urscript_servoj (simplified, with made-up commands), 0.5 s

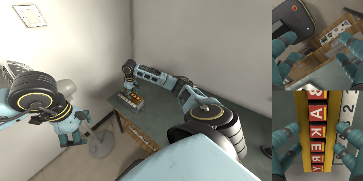R joints 48 51 -45 98 66 -102 -67, 487 -293 873, 0 0 -100, -19 98 0, 49, tips 19 -32 130, 19 33 131, -19 33 131, -19 -33 130. L joints 93 27 -79 118 -82 100 62, 347 33 1006, 0 0 -100, 87 -50 0, 61, tips 19 38 131, 19 -38 131, -19 -39 132, -19 39 131. Torso joints 664. Base. Head -38 46. Camera 117 -51 1365, 55 -43 -72, -62 -79 0
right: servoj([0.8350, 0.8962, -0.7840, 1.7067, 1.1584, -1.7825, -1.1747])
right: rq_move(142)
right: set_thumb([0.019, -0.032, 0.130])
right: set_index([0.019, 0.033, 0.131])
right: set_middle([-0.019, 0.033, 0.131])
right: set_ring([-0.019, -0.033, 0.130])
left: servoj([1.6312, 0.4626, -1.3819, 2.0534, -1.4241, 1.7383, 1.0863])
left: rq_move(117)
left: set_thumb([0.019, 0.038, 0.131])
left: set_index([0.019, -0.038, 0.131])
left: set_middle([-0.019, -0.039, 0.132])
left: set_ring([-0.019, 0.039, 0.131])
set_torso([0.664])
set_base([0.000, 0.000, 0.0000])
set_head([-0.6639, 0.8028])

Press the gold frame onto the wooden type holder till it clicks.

right: servoj([0.8199, 0.8867, -0.7967, 1.6836, 1.1417, -1.7558, -1.1867])
right: rq_move(176)
right: set_thumb([0.019, -0.011, 0.124])
right: set_index([0.019, -0.001, 0.119])
right: set_middle([-0.019, -0.001, 0.119])
right: set_ring([-0.019, -0.001, 0.120])
left: servoj([1.6303, 0.4592, -1.3836, 2.0423, -1.4252, 1.7388, 1.0786])
left: rq_move(116)
left: set_index([0.019, -0.039, 0.131])
set_base([0.000, 0.000, -0.0001])
